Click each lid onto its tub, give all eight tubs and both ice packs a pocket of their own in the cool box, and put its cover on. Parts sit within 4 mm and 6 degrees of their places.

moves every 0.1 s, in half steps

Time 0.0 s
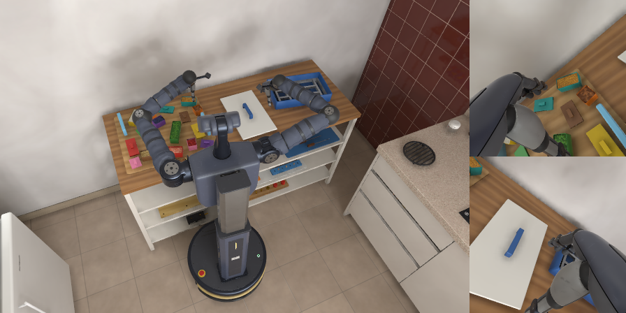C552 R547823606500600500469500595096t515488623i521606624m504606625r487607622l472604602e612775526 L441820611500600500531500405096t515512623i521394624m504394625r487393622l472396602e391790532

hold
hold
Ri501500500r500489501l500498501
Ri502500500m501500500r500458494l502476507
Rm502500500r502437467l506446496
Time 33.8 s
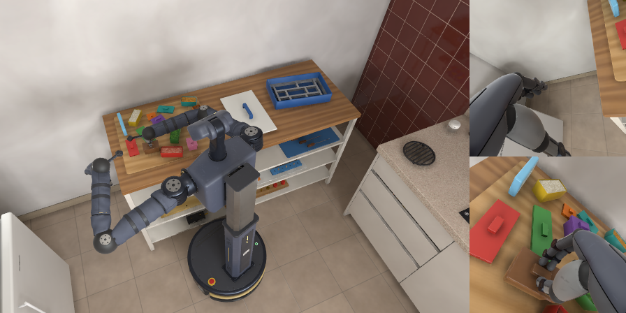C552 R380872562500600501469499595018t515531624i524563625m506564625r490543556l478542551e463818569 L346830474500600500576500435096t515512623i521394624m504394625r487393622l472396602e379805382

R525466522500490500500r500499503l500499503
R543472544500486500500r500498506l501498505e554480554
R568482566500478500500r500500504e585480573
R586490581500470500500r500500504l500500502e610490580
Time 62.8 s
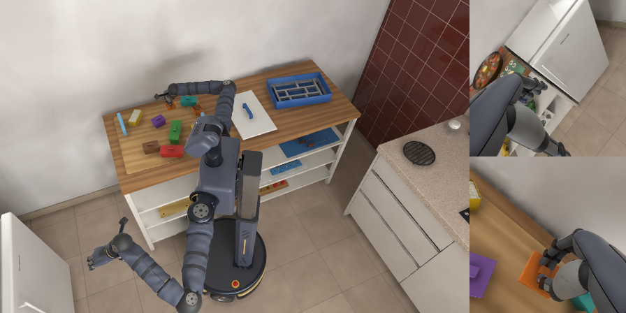C552 R405864635500600501454499589012t516535623i523563625m507562624r490541557l478541552e496803603 L377830373500600500600500503096t515512623i521394624m504394625r487393622l472396602e463804327

R627500519498494500500e617480467
R627500519498492500500r500502499
R618502520500492498500
R601502517
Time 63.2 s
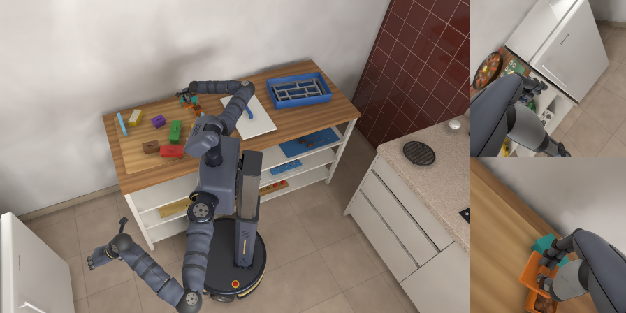C552 R432864639500600500449500586012t516535623i523563625m507562624r490543556l478542551e520798594 L377830373500600500600500503096t515512623i521394624m504394625r487393622l472396602e463804327

R571506510498496500500
R541512507
R517512505
hold
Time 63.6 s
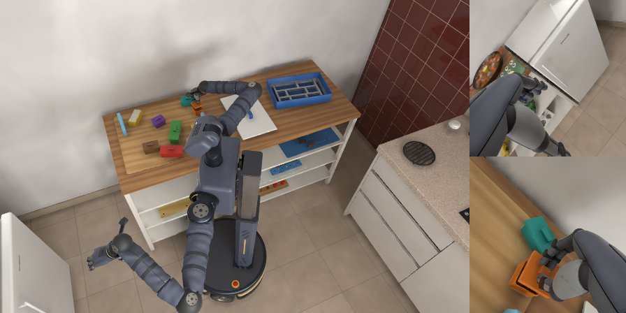C552 R443866641500600500447500585012t516535623i523563625m507562624r490543556l478542551e528796590 L377830373500600500600500503096t515512623i521394624m504394625r487393622l472396602e463804327

R500502500
hold
hold
R500518498500498500500
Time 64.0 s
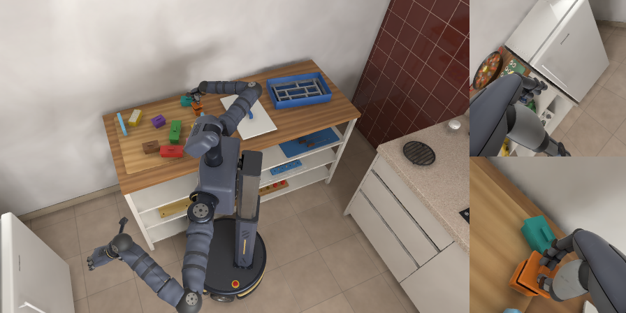C552 R443866641500600500448500585012t516535623i523563625m507562624r490543556l478542551e527796590 L377830373500600500600500503096t515512623i521394624m504394625r487393622l472396602e463804327

R500534498
R500534498500498500500
R498524500
R500518500
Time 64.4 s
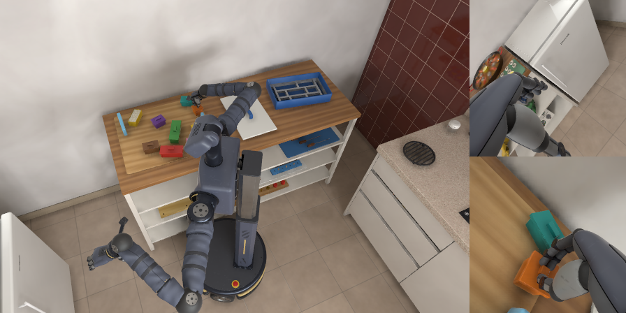C552 R443873641500600499446501584012t516535623i523563625m507562624r490543556l478542551e526796591 L377830373500600500600500503096t515512623i521394624m504394625r487393622l472396602e463804327

R500520500e500512502
R500526500
R502538498
R502540500
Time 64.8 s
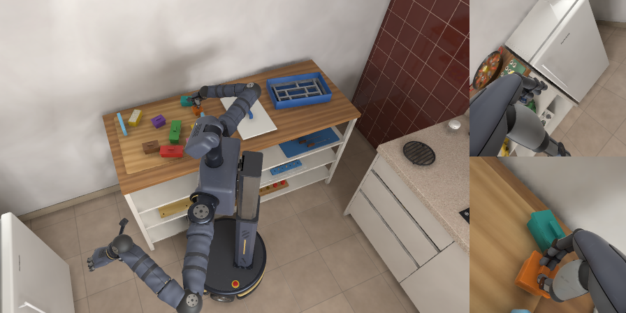C552 R443874640498600501446498584012t515536623i523563625m507563624r490543556l478542551e526798591 L377830372500600500600500503096t515512623i521394624m504394625r487393622l472396602e463804327

hold
hold
R500538500
R500536500t501505499i500497499m500497499
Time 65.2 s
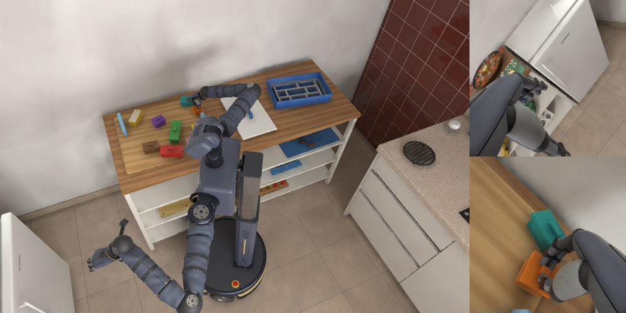C552 R443874640498600501447498585012t515536622i523563624m507563624r490543556l478542551e526798591 L377831372500600500600500503096t515512623i521394624m504394625r487393622l472396602e463804327

R500520500t500502500i500499500m500499500
R500506500t500499500i500501500m500501500
R500498502t500497500i500502500m500502500
R502492500t500497500i500503500m500503500
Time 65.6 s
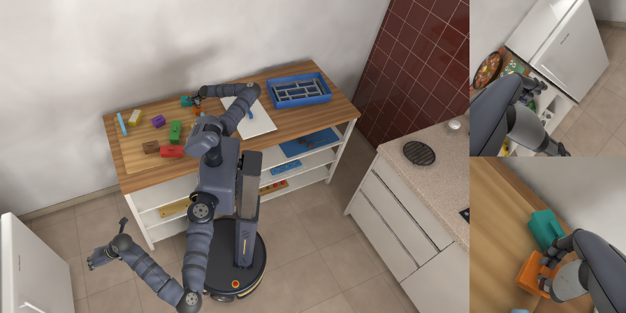C552 R443874641500600499446500584014t515534623i523563624m507564624r490543556l478542551e526797591 L377830374500600500600500503096t515512623i521394624m504394625r487393622l472396602e463804327

R503478496502498498500
R501468492502494500500t500498500r500499501l500499501
R501468480500480500500t500496501i500501501m500502501r500499502
R502474462500462500500t500495502i501502501r500498506l501498505
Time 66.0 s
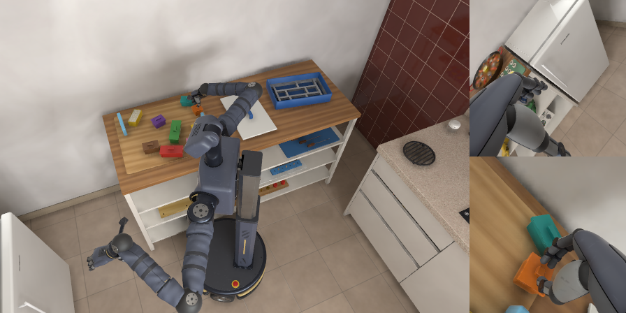C552 R443869638500600500441500580020t515531623i523566625m507566624r490542557l478541552e528795589 L377830373500600500600500503096t515512623i521394624m504394625r487393622l472396602e463804327

R503484444500444500500t500495502m500502501r500499504l501499504e533484473
R506494430500430500500r500499507l501498504e529490474
R504498426500424500500t500498500i500501500r500499505l501499503e526502478
R505500424498424500500r500499503e528522480
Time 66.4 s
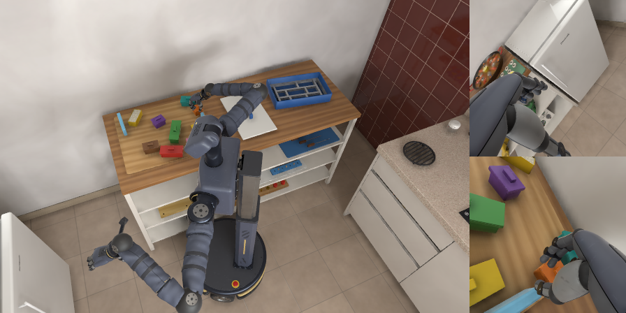C552 R444867624501600501410500544027t515526625i524568625m507568625r490540564l479538557e535793584 L377830373500600500600500503096t515512623i521394624m504394625r487393622l472396602e463804327

R505502422498422500500r500500502
R506502418498416502500l500500501
R504502419498418502500
R504504430498428500500
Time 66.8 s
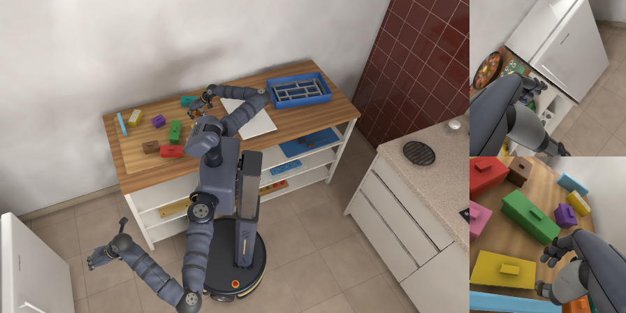C552 R445867607499600501401500486028t515525624i524568625m507568625r490540566l479538559e539801581 L377830373500600500600500503096t515512623i521394624m504394625r487393622l472396602e463804327

R503510448498448500500l500501501
R501516468498470500500
R500514486500486500500
hold
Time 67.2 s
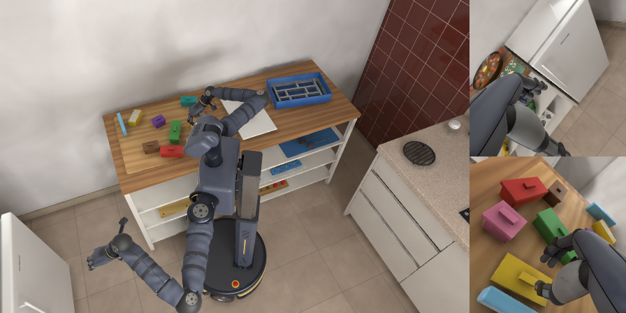C552 R446869600500600500408500460028t515525624i524568625m507568625r490540566l479539560e538804582 L377830373500600500600500503096t515512623i521394624m504394625r487393622l472396602e463804327

hold
R500500500
hold
R500512500
R500532500
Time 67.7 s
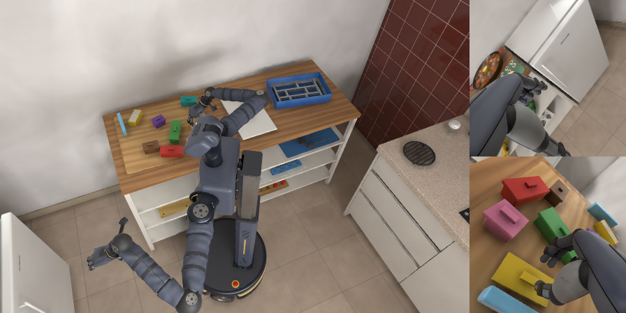C552 R446871599499600500408500460028t515525624i524568625m507568625r490540566l479539560e537804583 L377830373500600500600500503096t515512623i521394624m504394625r487393622l472396602e463804327

R500548500
R500554500498500498500
R500548500
R500534500500500500500
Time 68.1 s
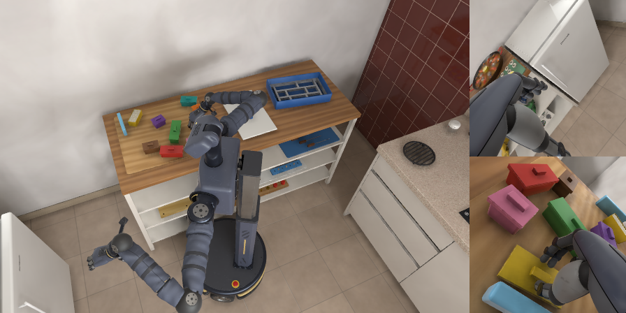C552 R446882599501600499409500460028t515525624i524568625m507568625r490540566l479539560e535806585 L377830373500600500600500503096t515512623i521394624m504394625r487393622l472396602e463804327

R500518500
hold
hold
Rt501500500
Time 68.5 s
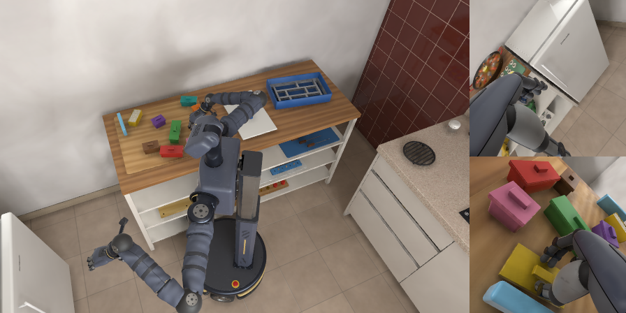C552 R446883599500600500408500460028t514525624i524568625m507568625r490540566l479539560e535807585 L377830373500600500600500503096t515512623i521394624m504394625r487393622l472396602e463804327

hold
Rt501508500i500492500m500492500
Rt500512500i500489500m500489500
Rt501506499i500498500m500497499
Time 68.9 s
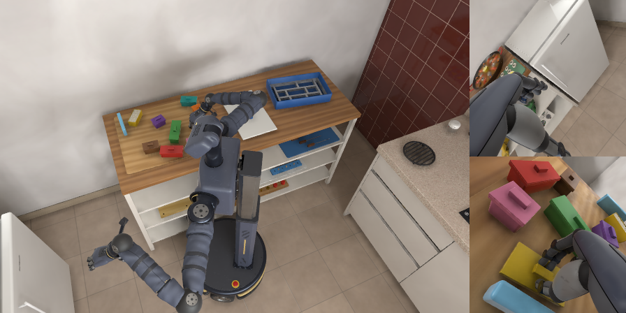C552 R446883599500600500408500460016t515530625i524561626m507561626r490540566l479539560e535806585 L377830373500600500600500503096t515512623i521394624m504394625r487393622l472396602e463804327

Rt502519495i499494498m499493497r500500497l500500498
Rt503526489i498489495m499489494
Rt503527489i498487495m499487494r500500497l501500497
R500494500i498487495m499487494r500500497
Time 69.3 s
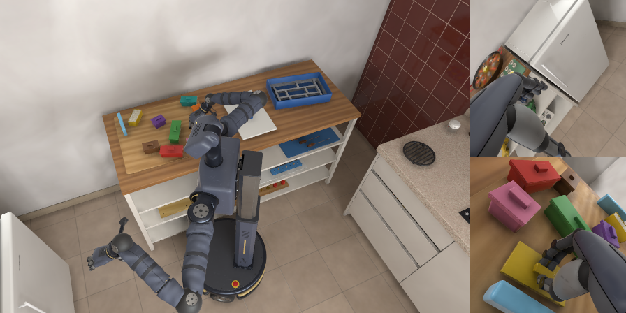C552 R446883599500600500408500460010t515535623i524560625m506560624r490540563l479539557e535807585 L377830373500600500600500503096t515512623i521394624m504394625r487393622l472396602e463804327

R500480500l501501498e505504495
R498450500r500500497l500500498
R498418502l500500498
R485416504500502500500r500500497l500500498
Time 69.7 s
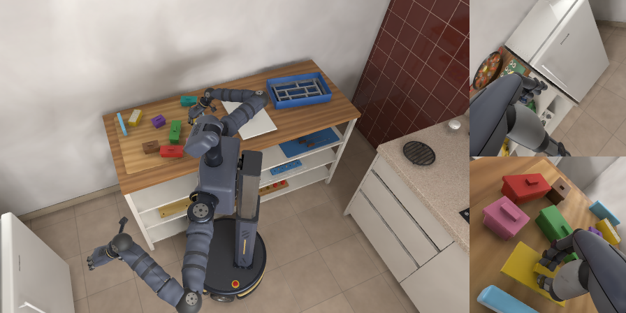C552 R445870600500600500408500460010t515535623i524560625m506560624r491540560l479540554e537805583 L377830373500600500600500503096t515512623i521394624m504394625r487393622l472396602e463804327

R460440507500506500500
R428470516500512500500r499501497l500501498
R400490526500516500500
R382500529500520500500
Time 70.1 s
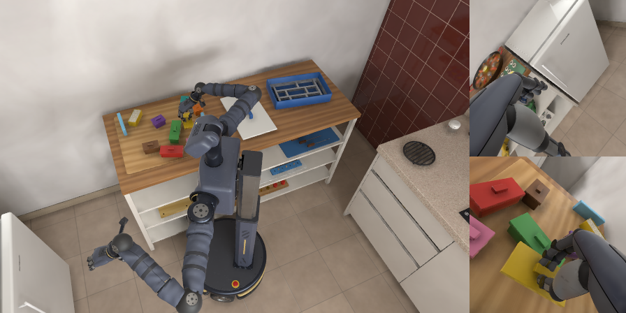C552 R428864604500600500405500469010t515535623i524560625m506560624r490541557l479541552e527803591 L377830373500600500600500503096t515512623i521394624m504394625r487393622l472396602e463804327

R375500530500522500500t502525489r500501499l500501499
R374498527500522500500
R374498527502520502500
R373500529502520502500r500502499
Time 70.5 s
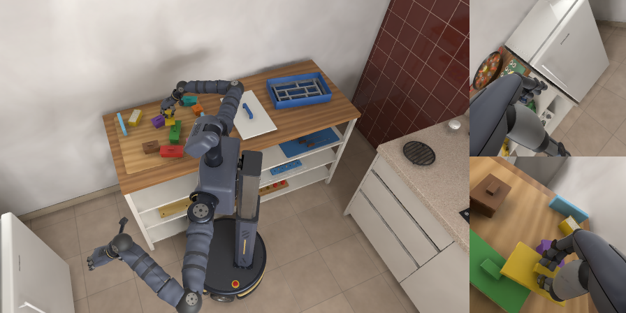C552 R404864609500600499402500482010t515535623i524560625m506560624r490542556l478542551e504803601 L377830373500600500600500503096t515512623i521394624m504394625r487393622l472396602e463804327

R373502531502522500500
R373500531502522500500
R373500531502522500500
R373500529502522500500e377510493
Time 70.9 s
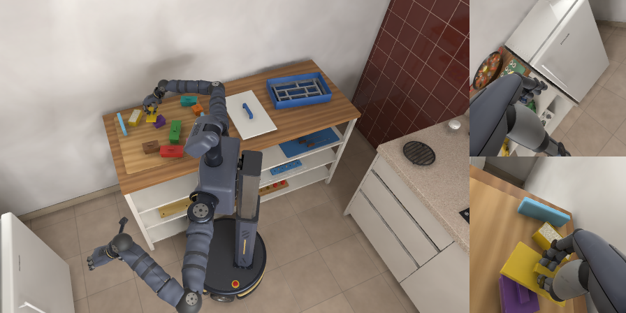C552 R373864616501600499400501500010t515535623i524560625m506560624r490543556l478542551e477807604 L377830373500600500600500503096t515512623i521394624m504394625r487393622l472396602e463804327

R375500530502522502500e371504482
R384498529504520503500
R400502526502518500500
R428506520502512500500
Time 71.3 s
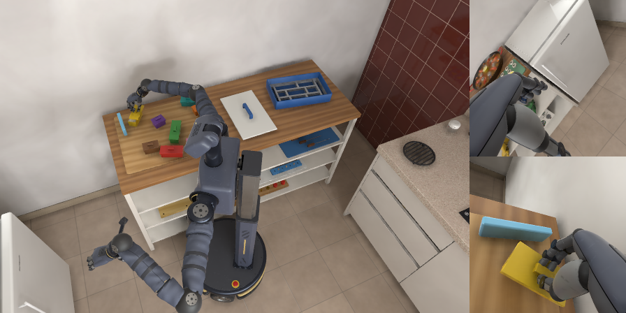C552 R349865621500600499401500514010t515535623i524560625m506560624r490543556l478542551e451809598 L376830373500600500600500503096t515512623i521394624m504394625r487393622l472396602e463804327

R459512513502508500500
R485512508
hold
R500500502
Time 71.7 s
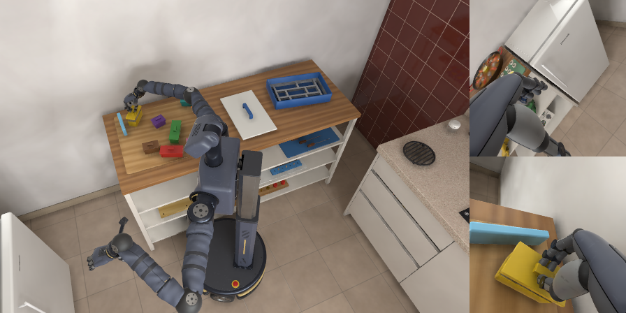C552 R346867623500600499401500516010t515535623i524560625m506560624r490543556l478542551e444810595 L377830373500600500600500503096t515512623i521394624m504394625r487393622l472396602e463804327

R500500500502500500500
hold
hold
R500516502
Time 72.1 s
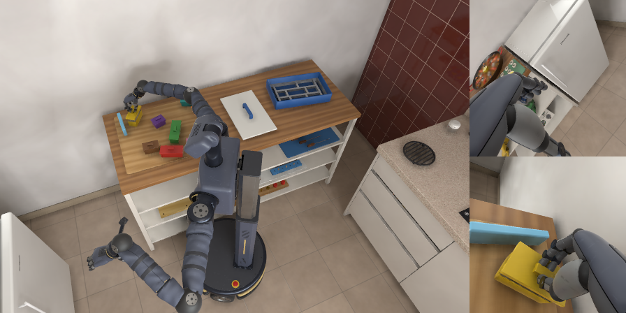C552 R345867622500600500401500516010t515535623i524560625m506560624r490543556l478542551e444810595 L376830373500600500600500503096t515512623i521394624m504394625r487393622l472396602e463804327

R500532500
R500534500498498500500
R500524500
R502520500
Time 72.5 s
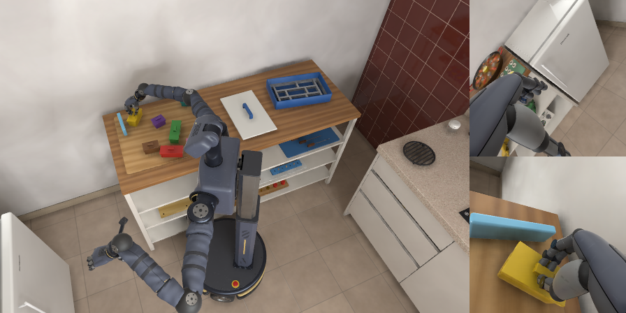C552 R345874622500600499401500516010t515535623i524560625m506560624r490543556l478542551e443813594 L376830373500600500600500503096t515512623i521394624m504394625r487393622l472396602e463804327

R500520498
R500528500t501524490m500487494
R500542500500500498500
R500544500t504525489i498488496
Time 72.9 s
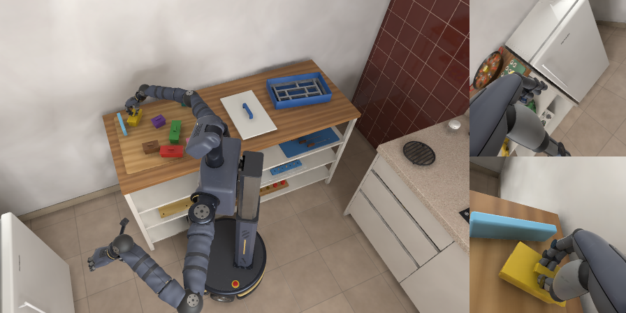C552 R345874622499600500401499516010t514535623i524560625m506560624r490543556l478542551e442815593 L378830372499600500600501503096t515512623i521394624m504394625r487393622l472396602e463804327

R500544502
hold
R500544500 L493500507
hold
hold
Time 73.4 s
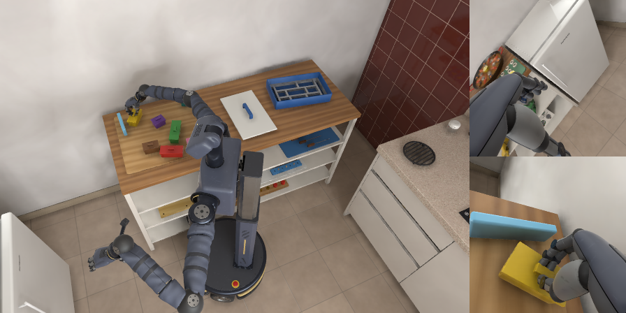C552 R345874622499600499401499516010t514535623i524560625m506560624r490543556l478542551e442815593 L378830372499600500600501503096t515512623i521394624m504394625r487393622l472396602e464804327

R500524500
R500504500
R500486500e507482505
R502462500 L497498504
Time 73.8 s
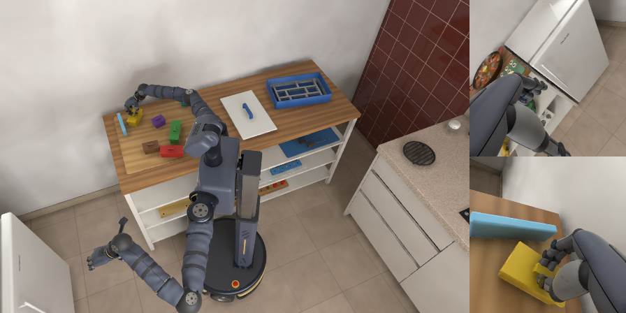C552 R345873622501600499401501516010t515535623i524560625m506560624r490543556l478542551e443813594 L376830374500600500600500503096t515512623i521394624m504394625r487393622l472396602e464804327

R504420501
R510396502500502500500
R531414509500508500500
R558452518500514500500
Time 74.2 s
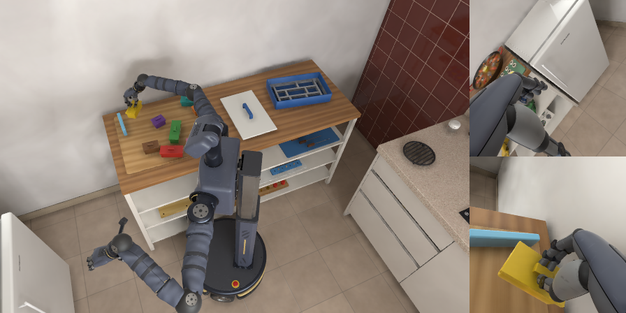C552 R350855624500600500402501520010t515535623i524560625m506560624r490543556l478542551e447806597 L376830373500600500600500503096t515512623i521394624m504394625r487393622l472396602e463804327

R592482532500520500500
R619494540500526500500
R631498542500530500500
R633498541500530500500
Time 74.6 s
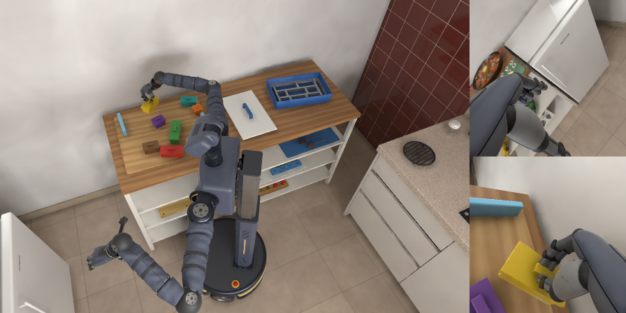C552 R375854633500600500408500539010t515535623i524560625m506560624r490543556l478542551e472805603 L377830374500600500600500503096t515512623i521394624m504394625r487393622l472396602e463804327

R631498540500530500500t502526489 L500502498
R631500540498530500500 L500502498
R631500542498530498500e608506486 Le502498500
R632498545500530498500e599508478
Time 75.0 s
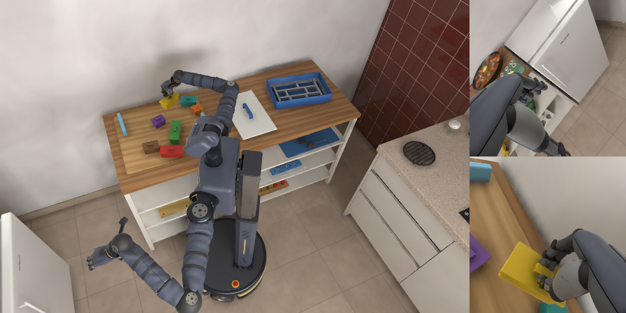C552 R404854642500600500419500559010t515535623i524560625m506560625r490543556l478542551e497805603 L377830374500600500600500503096t515512623i521394624m504394625r487393622l472396602e463804327

R633498543500530500500e596508474
R633500541500530500500e591508469
R631500540500530500500
R631498542500530498500
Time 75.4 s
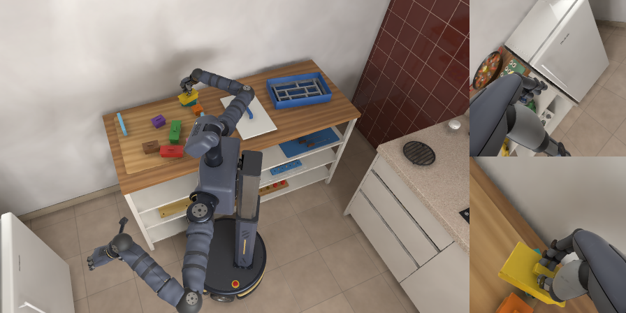C552 R433854651499600500435499576010t515535623i524560625m506560625r490543556l478542551e518807596 L377830373500600500600500503096t515512623i521394624m504394625r487393622l472396602e464803327

R632498545500530498500
R633498543500530500500e564504460
R631500542500530500500e553508462
R631500542500530500500e549506462
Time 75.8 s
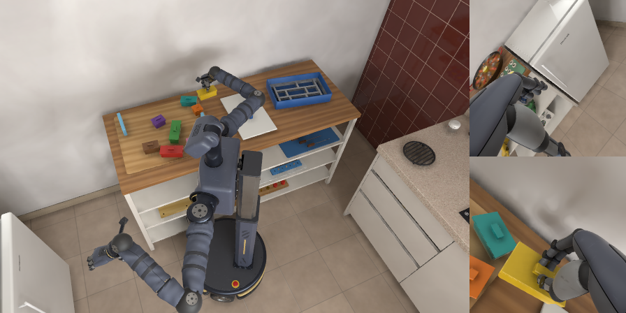C552 R462854661500600500454500589010t515535623i524560625m506560625r490543556l478542551e532808587 L377830373500600500600500503096t515512623i521394624m504394625r487393622l472396602e463804327

R631498542500530500500e540504466
R631500542500530500500
R617498538500526500500
R598498531500522498500
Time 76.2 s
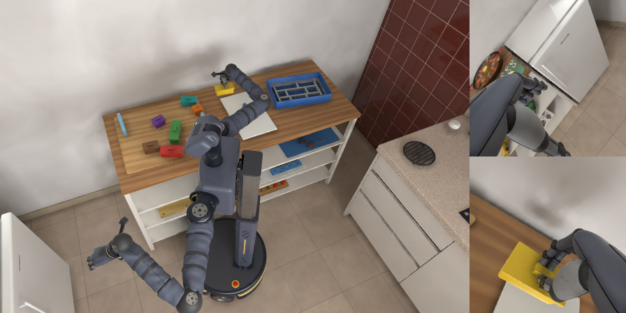C552 R488854670499600500473500596010t515535623i524560625m506560625r490543556l478542551e540808580 L377830373500600500600500503096t515512623i521394624m504394625r487393622l472396602e464803327

R564498519500514498500
R533498510500508498500t501525489m499488494
R510498504
hold
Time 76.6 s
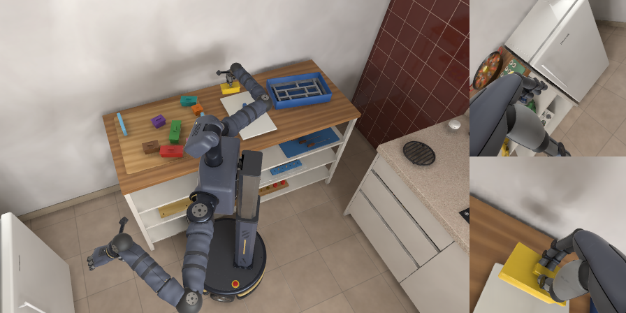C552 R495854672500600500479500598010t514535623i524560625m506561625r490543556l478542551e542808579 L377830373500600500600500503096t515512623i521394624m504394625r487393622l472396602e464803327

hold
hold
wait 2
R498498500
hold
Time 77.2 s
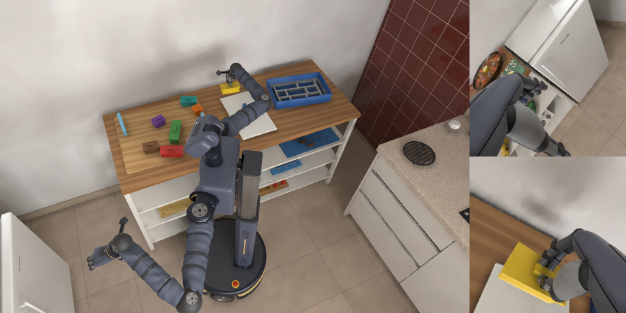C552 R495854672500600500478500598010t514535623i524560625m506561625r490543556l478542551e541808579 L377830373500600500600500503096t515512623i521394624m504394625r487393622l472396602e464803327

hold
hold
B498500502
B493500506
B486500513
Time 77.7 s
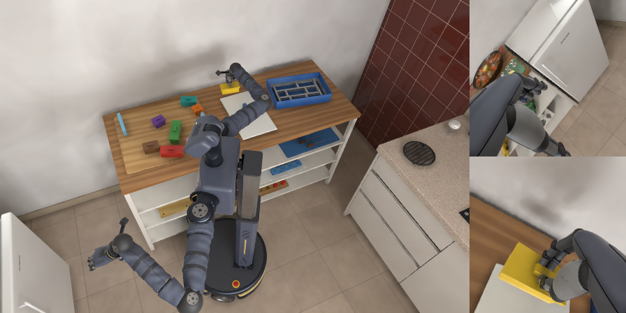C552 R494854672501600500478500598010t514535623i524560625m506561625r490543556l478542551e542808579 L378830373500600500600500504096t515512623i521394624m504394625r487393622l472396602e466803327

B478500520
B470499526
R502498498 L507498497 B462499532
B456499537
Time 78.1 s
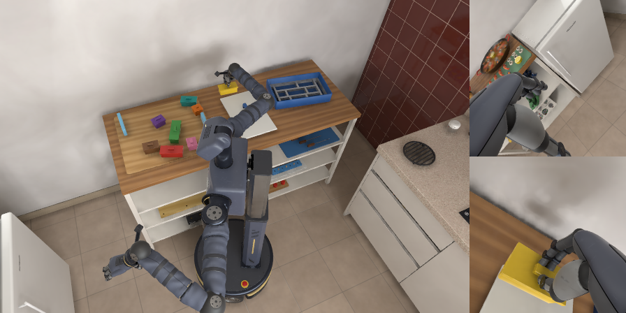C552 R491854670500600500470500596010t514535623i524560625m506561625r490543556l478542551e545808581 L398830363500600500599500511096t515512623i521394624m504394625r487393622l472396602e489803324

B450498542
B445498548
R500498500 B440497550
B436497553
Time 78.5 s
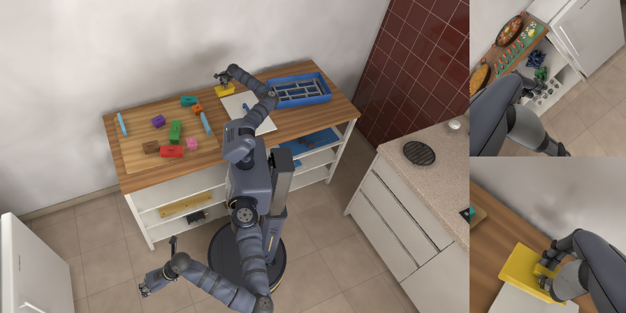C552 R486854667500600500459500591010t514535623i524560625m506561625r490543556l478542551e552808586 L430830351500600500597500523096t515512623i521394624m504394625r487393622l472396602e532803324

B433496556
L504498501 B431496558
B430496559
B429496559
